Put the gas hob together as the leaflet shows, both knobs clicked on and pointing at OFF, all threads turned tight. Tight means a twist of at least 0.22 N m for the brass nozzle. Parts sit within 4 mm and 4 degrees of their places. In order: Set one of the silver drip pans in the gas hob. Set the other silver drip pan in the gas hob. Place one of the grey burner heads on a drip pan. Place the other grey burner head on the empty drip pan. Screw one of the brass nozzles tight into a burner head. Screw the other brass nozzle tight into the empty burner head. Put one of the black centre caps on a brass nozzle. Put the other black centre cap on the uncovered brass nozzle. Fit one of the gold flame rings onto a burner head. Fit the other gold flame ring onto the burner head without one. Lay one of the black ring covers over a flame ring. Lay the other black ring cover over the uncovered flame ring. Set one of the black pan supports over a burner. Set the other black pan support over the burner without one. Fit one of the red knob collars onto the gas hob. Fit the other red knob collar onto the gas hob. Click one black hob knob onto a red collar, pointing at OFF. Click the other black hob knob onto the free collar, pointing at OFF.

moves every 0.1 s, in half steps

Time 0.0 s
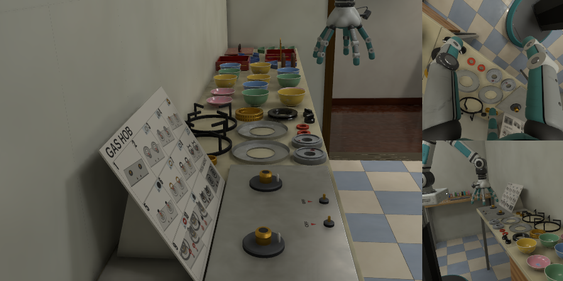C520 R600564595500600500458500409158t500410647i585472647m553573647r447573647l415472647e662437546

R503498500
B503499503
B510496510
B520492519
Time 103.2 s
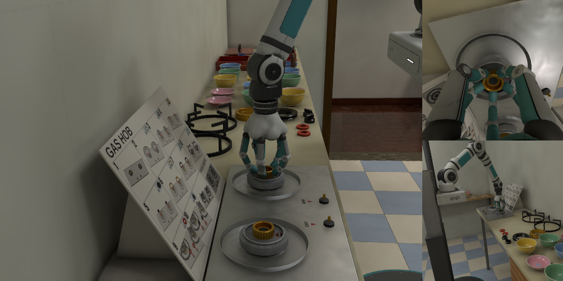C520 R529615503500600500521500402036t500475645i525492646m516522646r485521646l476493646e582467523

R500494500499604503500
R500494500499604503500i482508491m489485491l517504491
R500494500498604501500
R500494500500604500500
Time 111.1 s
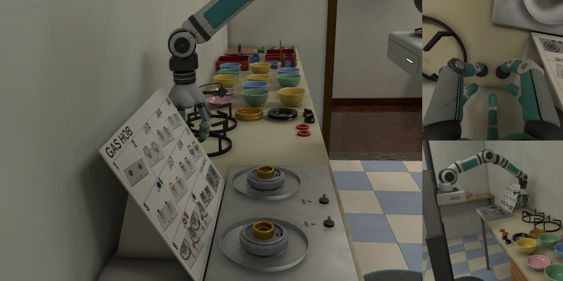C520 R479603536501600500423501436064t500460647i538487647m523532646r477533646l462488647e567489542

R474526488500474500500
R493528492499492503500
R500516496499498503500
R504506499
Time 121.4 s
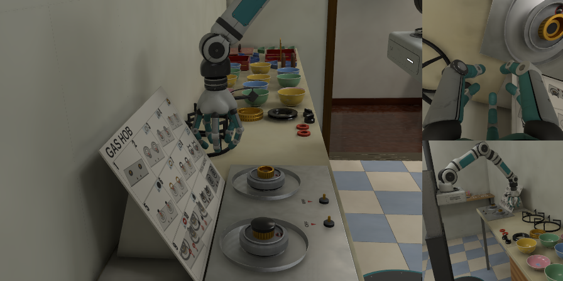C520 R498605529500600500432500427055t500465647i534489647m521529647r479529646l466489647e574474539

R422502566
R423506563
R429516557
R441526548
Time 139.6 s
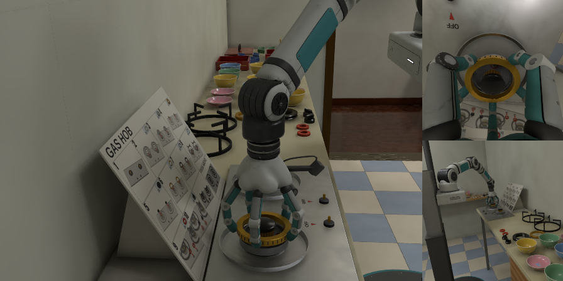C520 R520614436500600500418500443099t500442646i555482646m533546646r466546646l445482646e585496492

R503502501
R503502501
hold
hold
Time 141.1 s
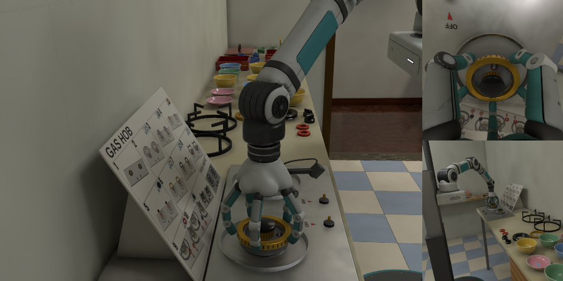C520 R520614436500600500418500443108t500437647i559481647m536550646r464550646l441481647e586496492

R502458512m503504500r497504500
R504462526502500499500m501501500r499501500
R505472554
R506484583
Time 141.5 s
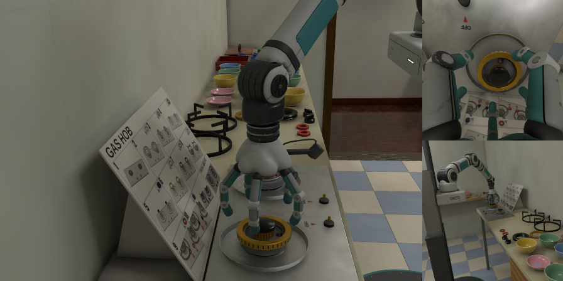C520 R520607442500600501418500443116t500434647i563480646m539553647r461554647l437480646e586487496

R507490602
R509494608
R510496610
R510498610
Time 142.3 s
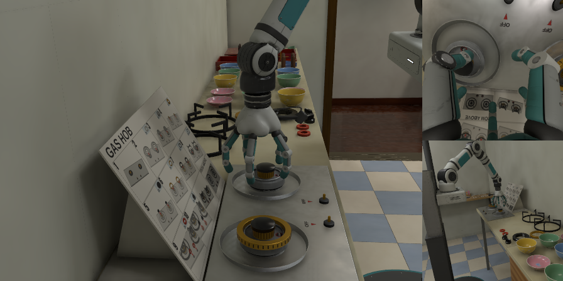C520 R523606490500600500417500444116t500434647i563480646m539553647r461554647l437480646e585467518

R509498610
R508498610
R508496610
R508496610
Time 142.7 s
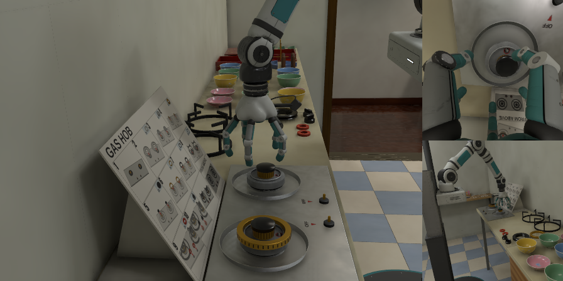C520 R524606514500600500417500444116t500434647i563480646m539553647r461554647l437480646e584462530

R507498609
R509498608
R509496610
R508496610
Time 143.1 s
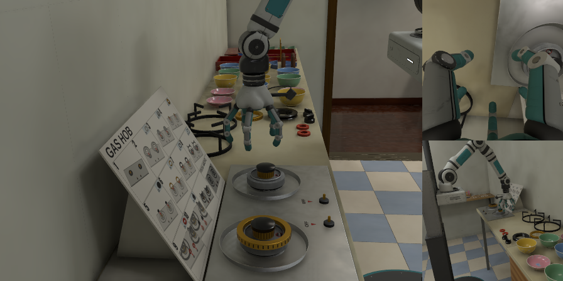C520 R526605538500600500417500444116t500434647i563480646m539553647r461554647l437480646e584459543

R508498610
R507498609
R507498609
R508498610
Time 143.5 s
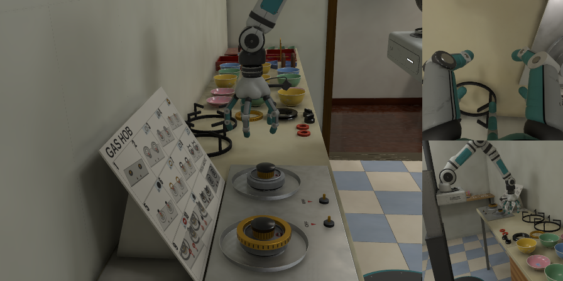C520 R527605562500600500417500444116t500434647i563480646m539553647r461554647l437480646e585459556

R509498610
R509498610
R507498609
R507498609
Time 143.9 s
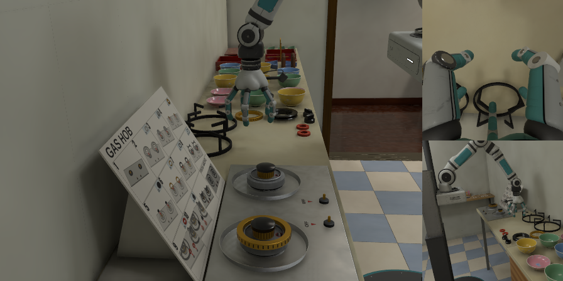C520 R528605587500600500417500444116t500434647i563480646m539553647r461554647l437480646e586461569

R507498609502502499500
R507498609
R509496608
R509496608
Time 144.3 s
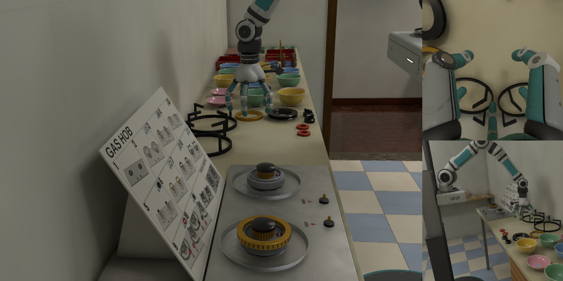C520 R529605611500600500417500444116t500434647i563480646m539553647r461554647l437480646e588464581

R507498609
R507498609
R507498609
R507500604
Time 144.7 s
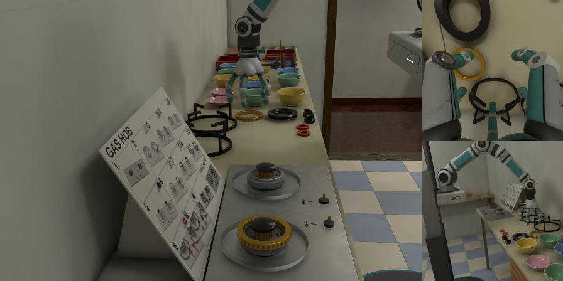C520 R530605636500600500417500444116t500434647i563480646m539553647r461554647l437480646e590471593

R508506589
R505512571
R503522542
R501528515
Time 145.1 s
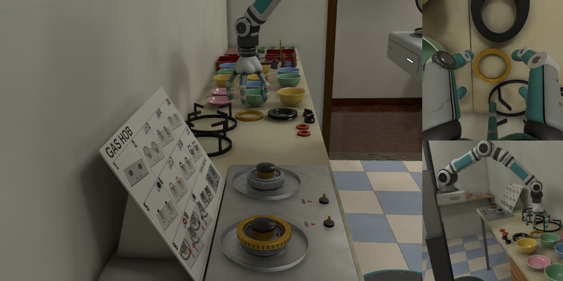C520 R531608652500600500417500444116t500434647i563480646m539553647r461554647l437480646e590479601

R503520501
R503510497
hold
R501498497
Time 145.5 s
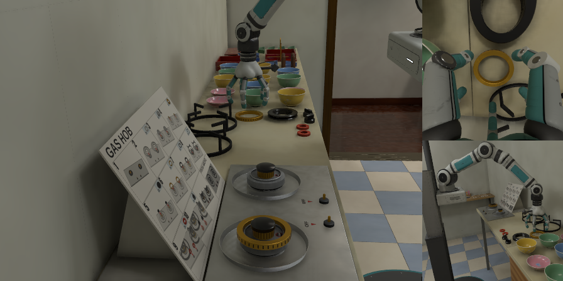C520 R531612652500600501417501444116t500434647i563480646m539553647r461554647l437480646e589482601

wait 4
R503498497
R502498495
hold
hold
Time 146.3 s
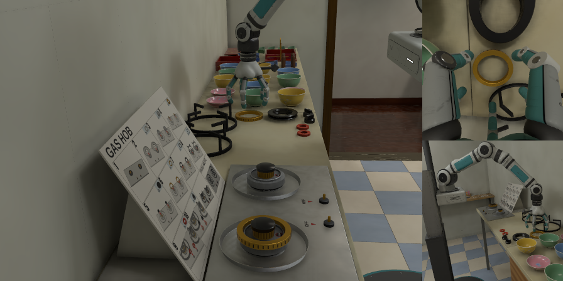C520 R531612651500600501417501444116t500434647i563480646m539553647r461554647l437480646e589481601

hold
R502510499498502501500
R502524499
R502540499
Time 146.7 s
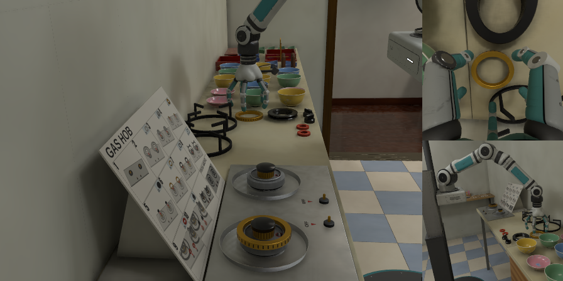C520 R531615651500600500416500445116t500434647i563480646m539553647r461554647l437480646e589483602

R502548499
R501542497
R501532497t500503500i498501500m499498500r501498500l502500500
R502518499t500506500i495502500m497496500r503496500l505502500
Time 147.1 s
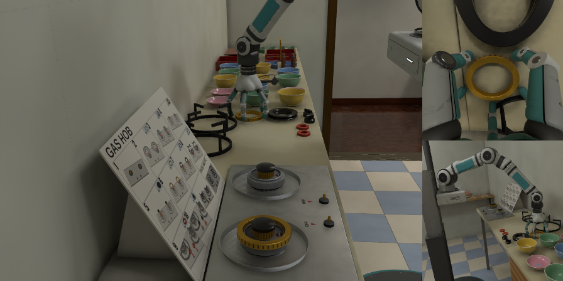C520 R531625651500600500416500445114t500435647i562480646m538553646r461553647l438480646e587490603

R502508499t500509500i492503500m495493500r505493500l509503500
Rt500510500i490503500m494491500r506491500l510503500
Ri495501500m497496500r503496500l505501500
Rt500497500l503501500
Rt500503500i488504499m493490499r507490499l512504499
Rt500511499i479507497m487482497r513482497l521507497
Rt500517498i473509495m484477495r517478495l527509495
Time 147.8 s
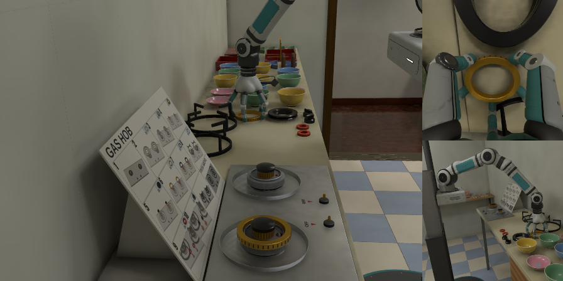C520 R531625651500600500416500445100t500441647i555482647m534547647r466546647l445482647e587491604

R504496499498500501500r516479495
R504480499
R502458499
R500434500
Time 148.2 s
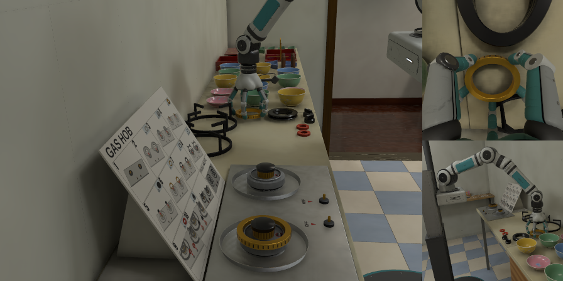C520 R531621651500600499416499445099t500442647i555482647m534546647r466546647l446482647e588488603

R500418496
R502428478
R501448457
R500466427
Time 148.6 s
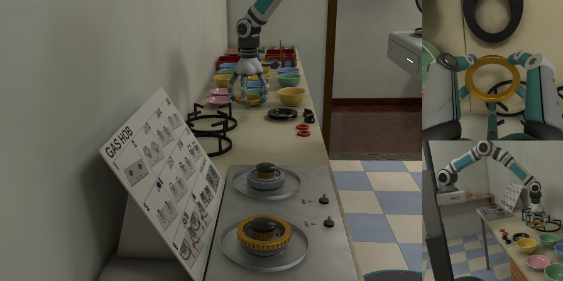C520 R531607647499600499416499445099t500442647i555482647m534546647r466546647l446482647e590476598

R499478402
R499488391
R501492390
R501496390
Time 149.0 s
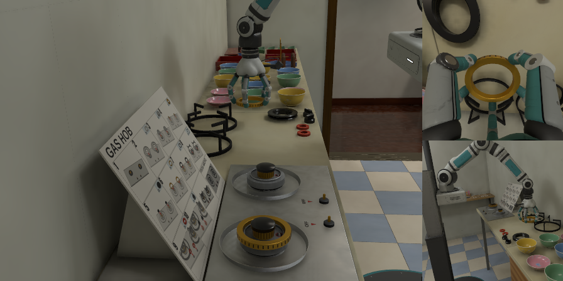C520 R531604624500600500416499445099t500442647i555482647m534546647r466546647l446482647e590466587

R501496390
R499496391
R499498391500500500500
R499498391
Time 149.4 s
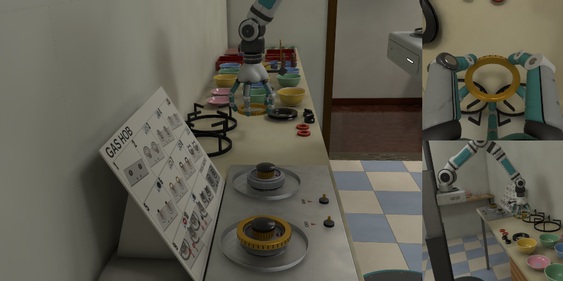C520 R531604600500600500416500445099t500442647i555482647m534546647r466546647l446482647e588461575

R501496390
R500496393
R500498393
R500498393
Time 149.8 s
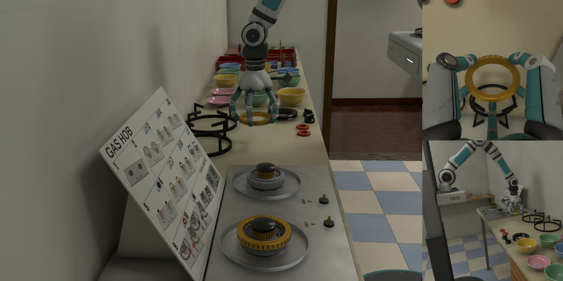C520 R530604575500600500416500445099t500442647i555482647m534546647r466546647l446482647e587458563

R500496393
R500496393
R500498393l526508495
R500498393
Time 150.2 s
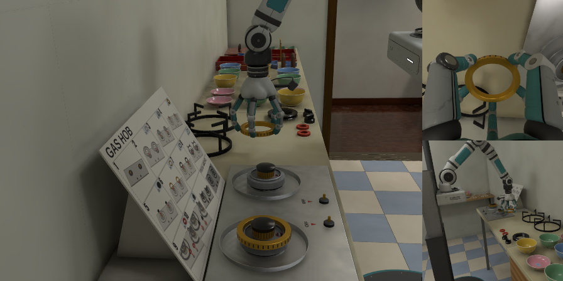C520 R530604551500600500416500445099t500442647i555482647m534546647r466546647l446482647e587457550

R501496395
R501496395
R501498395
R500500393
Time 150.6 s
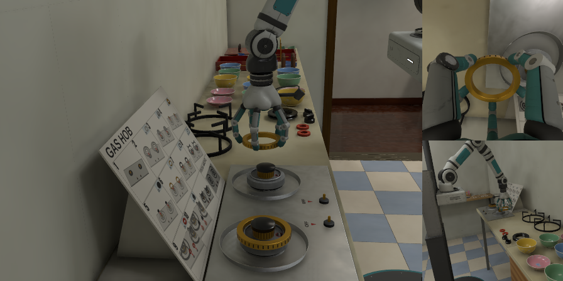C520 R530604527500600500416500445099t500442647i555482647m534546647r466546646l446482647e587457537

R501504395
R501514406500500500500
R501524423
R500530455
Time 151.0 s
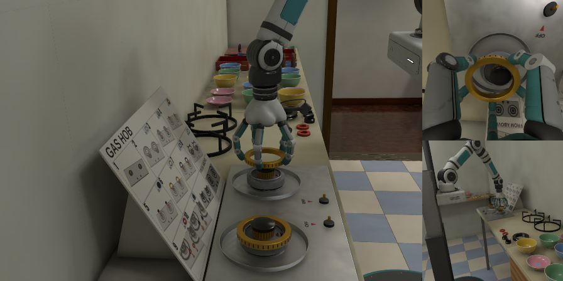C520 R529608505500600501416501445099t500442647i555482647m534546647r466546646l446482647e585462525

R503532484
R502522499
R501506502
R503500501
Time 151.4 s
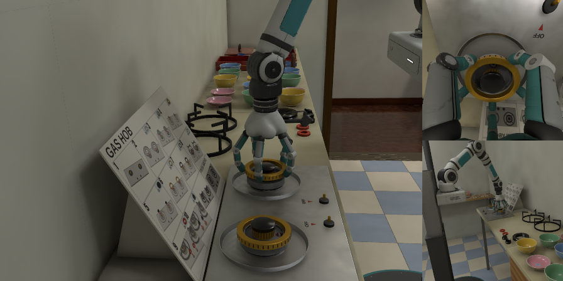C520 R529613503500600500416500445099t500442647i555482647m534546647r466546646l446482647e583466523

hold
hold
hold
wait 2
R502496506i474508494m485478495r515479495
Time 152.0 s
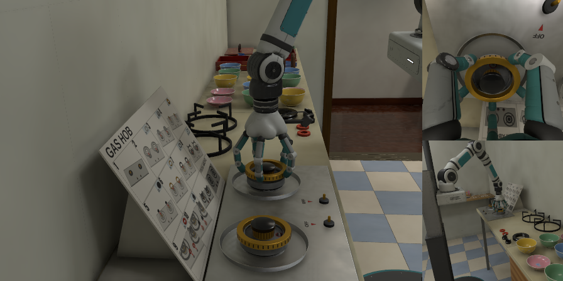C520 R529614503500600500416500445099t500442647i555482647m534546647r466546646l446482647e583466523

hold
hold
hold
R503498501
R503500501
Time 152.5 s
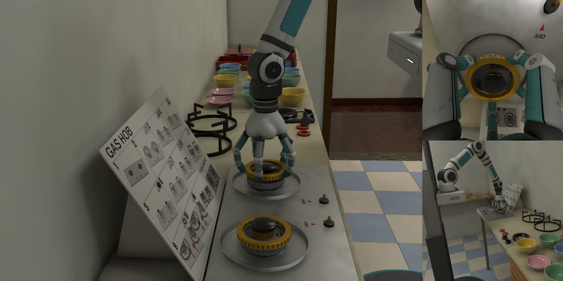C520 R529614503500600500416500445099t500442647i555482646m534546647r466546646l446482647e583466523

R501502502
R501504502
R503502501
R503500501
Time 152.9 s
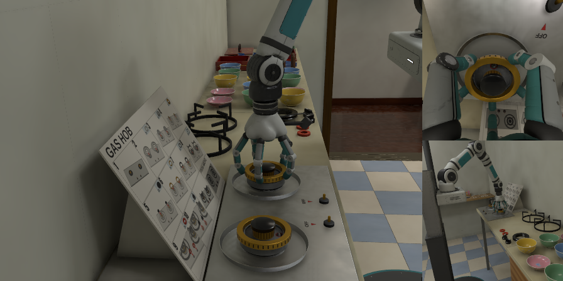C520 R529615503500600500416500445099t500442647i555482646m534546647r466546646l446482647e582467523

hold
R503498501
hold
Ri474508495m486478495l526507494
hold
R503500503
R503504503t500512498i480506497m489484497r511484497l520506497
